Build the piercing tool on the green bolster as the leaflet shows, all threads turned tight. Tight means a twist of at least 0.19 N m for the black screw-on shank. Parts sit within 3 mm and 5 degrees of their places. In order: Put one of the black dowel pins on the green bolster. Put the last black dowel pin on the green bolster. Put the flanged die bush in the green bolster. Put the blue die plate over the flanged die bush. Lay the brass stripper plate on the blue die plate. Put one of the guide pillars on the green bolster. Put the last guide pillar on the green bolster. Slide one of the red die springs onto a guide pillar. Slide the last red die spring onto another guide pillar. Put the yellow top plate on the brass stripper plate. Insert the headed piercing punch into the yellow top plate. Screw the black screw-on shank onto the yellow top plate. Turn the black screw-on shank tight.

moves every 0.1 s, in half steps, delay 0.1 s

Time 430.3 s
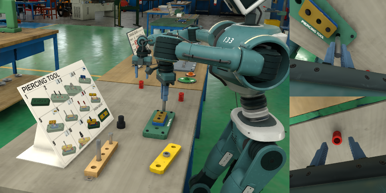C520 R499629682500600500597500478053e573561674 L527621569501600501471499596016e522550495

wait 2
L499502497
L499508497
L498514499497500501500
L500516500497500503500
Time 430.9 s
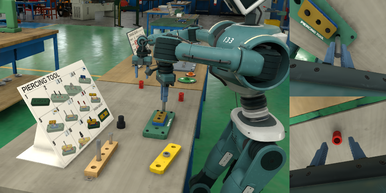C520 R499629682500600500597500478053e573561674 L527622569500600501471499596016e522551496

L500516500
L500514500
L500514500
L500516500
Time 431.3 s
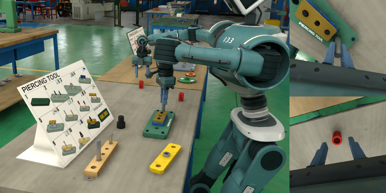C520 R499629682500600500597500477053e573561674 L527625569499600499471500596016e522552497

L501518498
L501518498
L500514500
L500510500
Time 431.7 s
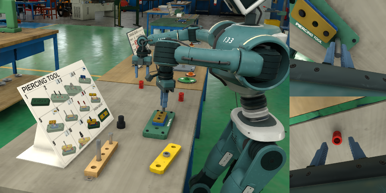C520 R499629682500600500597500477053e573561674 L527629569499600500471500596016e522554497

hold
hold
L501504498
L500500500500500500513
hold
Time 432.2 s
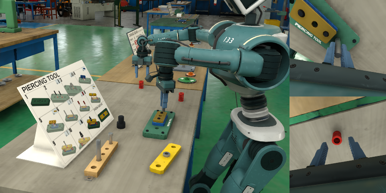C520 R500629682500600500597500477053e573561674 L527629569499600500471500596021e522554497

L500498500
hold
hold
hold
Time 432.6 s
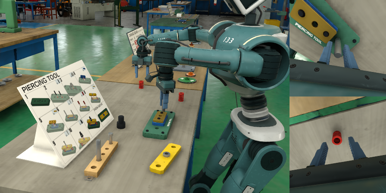C520 R499629682500600500597500478053e573561674 L527629569499600500471500596029e522554497

L500496500
L500484500
L498468499
L493450490
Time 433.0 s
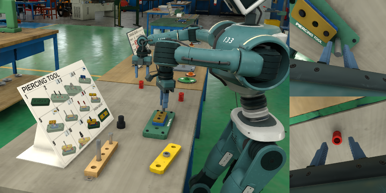C520 R499629682500600500597500478053e573561674 L527625569499600500471500596029e522552496

L486438478e501460474
L472450455
L460470434
L450488416
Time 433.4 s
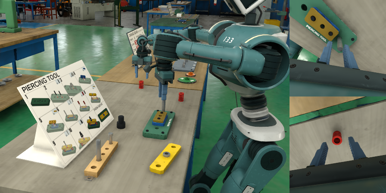C520 R500629682500600500597500477053e573561674 L523616562499600500471500596029e522546487

L444496409
L443500407498498499500
L444502405498498499503e515498419
L444500405e518496427
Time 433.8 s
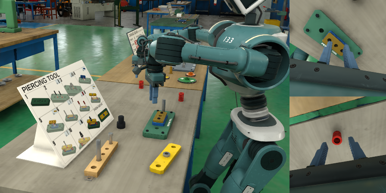C520 R500629682500600500597500478053e573561674 L511615544499600500470500595029e524546469

L443500407e520498430
L442500406
L442500406
L444500405
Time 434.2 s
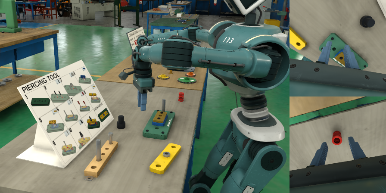C520 R500629682500600500597500477053e573561674 L499615525499600500470500595032e528547455

L444500405498500499500
L445500407
L445500407e520502465
L443500407500500500500e518502471
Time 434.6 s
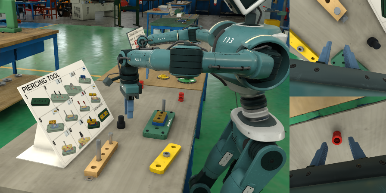C520 R499629682500600500597500477053e573561674 L486615503500600500470500595032e533549445

L443498407500500500503e516506474
L443500407e510508483
L445500407e508504488
L449504413
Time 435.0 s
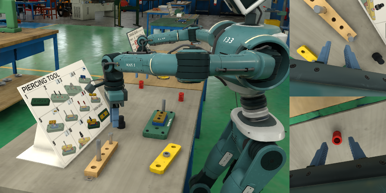C520 R499629682500600500597500477053e573561674 L474614483500600500470500595035e535550441

L455504425
L469508447
L483508470
L492504488
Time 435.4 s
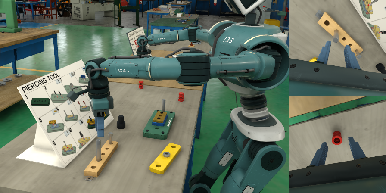C520 R499629682500600500597500478053e573561674 L467616472500600500470500596035e535552441

hold
hold
hold
L499510502
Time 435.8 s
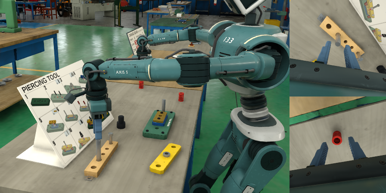C520 R499629682500600500597500478053e573561674 L467616471500600500470500596035e535552441

L501522503501500498497
L501536503
L502544501500500500497
L500544500
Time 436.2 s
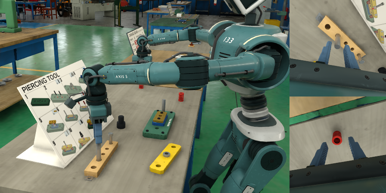C520 R499629682500600500597500478053e573561674 L467624472500600500470500596028e534555442

L502540501
L500528500
L500518500
hold
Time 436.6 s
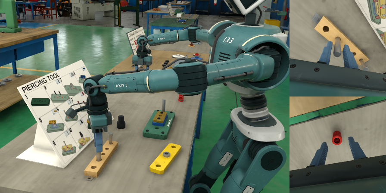C520 R499629682500600500597500478053e573561674 L467629472500600500470500595028e534558443

L500502500500500500497
hold
L500500500500500500472
L500500500
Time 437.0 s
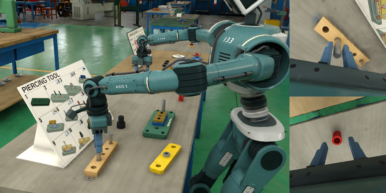C520 R499629682500600500597500478053e573561674 L467629472500600500470500595017e534559443

hold
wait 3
L500492500
L502482501
L504466506e501478498
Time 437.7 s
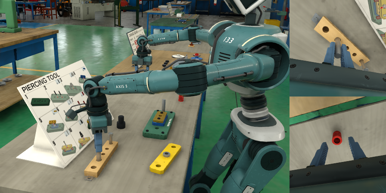C520 R499629682500600500597500478053e573561674 L467628472500600500470500595016e534558442

L512458516
L528460539
L544470557
L558482572
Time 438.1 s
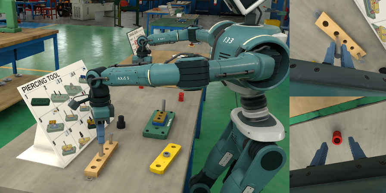C520 R499629682500600500597500478053e573561674 L471621477500600500470500596016e536553441

L563486579
L568490583501500498500e498482505
L568490583
L568490583
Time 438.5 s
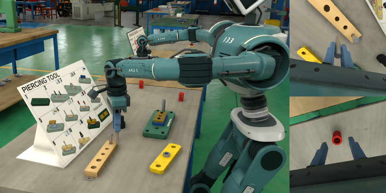C520 R499629682500600500597500477053e573561674 L485618493501600500470500595016e536550441

L566490582
L565490584
L567490585e481488533
L568490583e478482543
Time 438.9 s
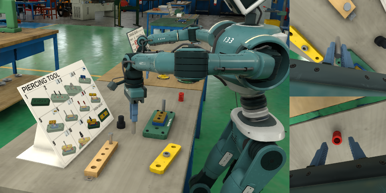C520 R499629682500600500597500477053e573561674 L500616512501600500470501595016e532548446

L568490583
L565494580503500499500
L560500575
L548516559501500498500
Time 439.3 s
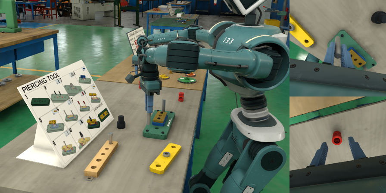C520 R499629682500600500597500478053e573562674 L513615527501600500470500595016e528546456

L532530541
L516532518
L506526505
L500514500
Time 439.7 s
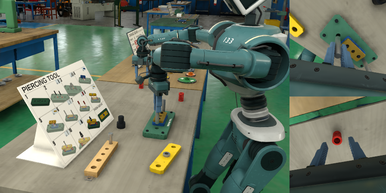C520 R499629682500600500597500478053e573562674 L519621534502600500470501595016e526549461

L500506500
hold
hold
L500502500
L499508502
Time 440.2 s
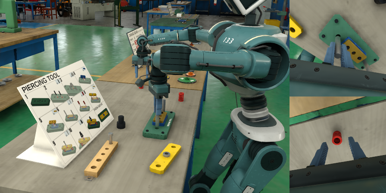C520 R499629682500600500597500477053e573562674 L519622534502600500470501595016e525550461

L498512504
L499514502501500503500
L500516500
L500516500
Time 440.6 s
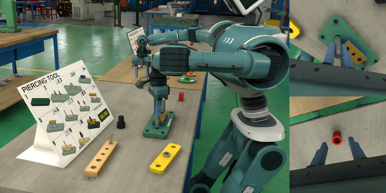C520 R499629682500600500597500477053e573562674 L518625534501600500470500595016e525552462

L500518500
L500518500
L500516500e498500504
L500510500e499500502
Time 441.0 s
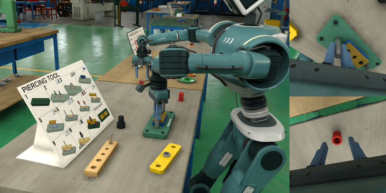C520 R499629682500600500597500478053e573561674 L518629534501600500470500595016e525553462

L500506500e499502502
Le500504500
hold
hold
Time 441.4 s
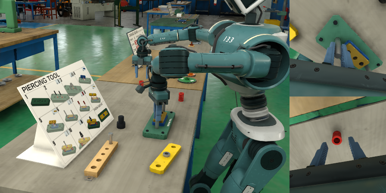C520 R500629682500600500597500478053e573561674 L518629534501600500470500595016e525553463

R496512500500500500497 L500502500
R495526498500500500488 L500500500500500500513
R496540498
R498546499502500501497
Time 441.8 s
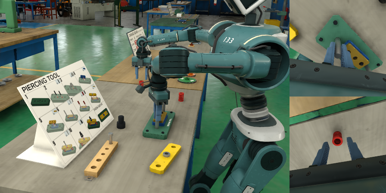C520 R499632681500600500597500478041e572563674 L518629534501600500470500595022e525553463

R500538500 L500498500
R500524500500500500462 L498496499
R500510500 L498484499
L499468497
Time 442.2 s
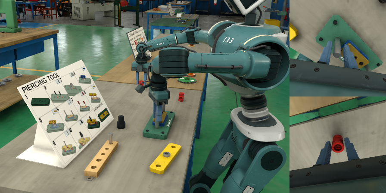C520 R499639681500600500597500477028e571564673 L518628534501600500470500595029e525552462

L500448491
L500438480
L499448453
L498470427
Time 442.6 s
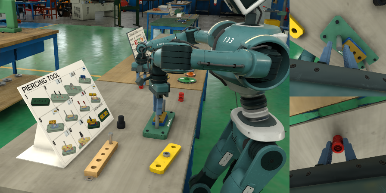C520 R499639681500600500597500477027e571564673 L518617529500600500470500596029e528547456

L497492404e545492415
L497502395e554498408
L496508393e561502413
L498510392
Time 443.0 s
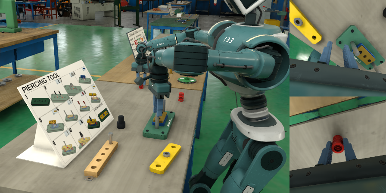C520 R499639681500600500597500477027e571564673 L518616511500600501470499596029e538546438

L498510392498500499500
L498508392
L498508396
L498508403
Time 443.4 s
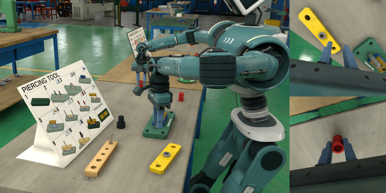C520 R499639681500600500597500477027e571564673 L517618489500600501470499596029e554549423

L498506427
L498504451e532500482
L499502478
L499500493
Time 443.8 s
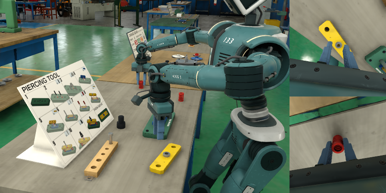C520 R499639681500600500597500477027e571564673 L517619475501600501470499596029e562550417

hold
hold
R500494500
R500482496
R501466478
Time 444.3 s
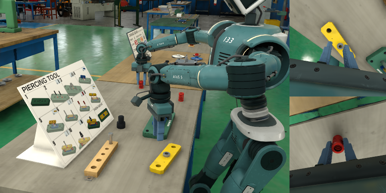C520 R499637681500600500597500478027e571563673 L517619475501600500470500595029e562550417

R505460459
R509464432
R512472411
R513480398
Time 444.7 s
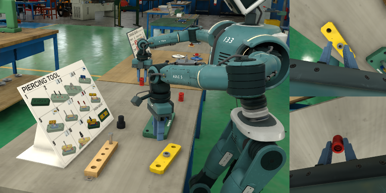C520 R500631668500600500597500478027e574562674 L517619475500600500470500595029e562550417

R514482395
R513484394
R513482394
R513482392
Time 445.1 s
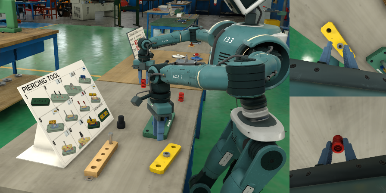C520 R503627646500600500597500478027e572562674 L517619475500600500470500595029e562550417

R514482395
R513484394
R513484394
R513482392e447502476
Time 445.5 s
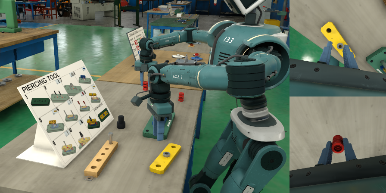C520 R506623624500600500597500478027e565563671 L517619475500600500470500595029e562550417

R514482395e440498468
R514482395e439500466
R514484395e434504457
R514484395e432500452
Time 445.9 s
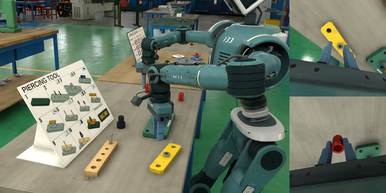C520 R509620602500600500597500478027e552563664 L517619475500600500470500595029e562550417

R513482392e429498444
R514482395e430504436
R514482395e433504430
R514482395e434496422
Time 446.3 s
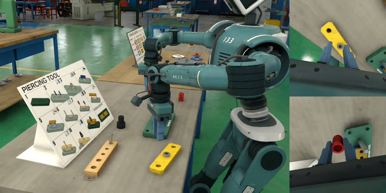C520 R512616578500600500597500477027e537564651 L517619475500600500470500596029e562550417

R513482394e438496418
R513482394e444496411
R513482394
R514484395
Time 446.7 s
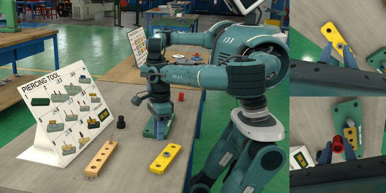C520 R515612556500600500597500477027e525562632 L517619475500600500470500595029e562550417

R514484395
R513490403
R512496415
R508504442
